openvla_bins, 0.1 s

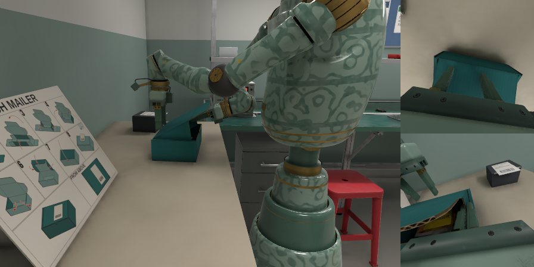R -27 -60 1145, -95 28 17, 10 -24 97, 2. L -140 -35 1021, -1 96 27, 10 -27 96, 60. Base. Camera 361, 1 -96 -28

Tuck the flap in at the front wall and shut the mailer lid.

128 128 128 128 128 128 0 128 130 129 128 128 127 139 128 128 128
